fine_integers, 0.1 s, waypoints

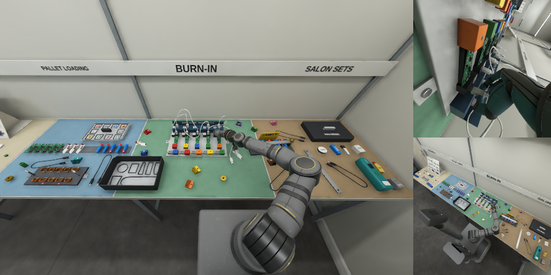R 660 77 54, 88 -5 -46, 6 100 2, 2, tips 13 28 90, 16 47 92, 6 38 53. Base. Head 0 48. Camera 18 158 699, 67 0 -74, 0 -100 0
66012,7727,5388,780,20528,-190,227,1293,2774,8988,1618,4732,9160,558,3790,5255,0,0,0,0,8392

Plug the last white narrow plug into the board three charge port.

65968,7605,4832,1151,20524,-243,97,1588,4029,8305,1760,3618,8551,560,3744,5290,-26,59,8,-77,8415
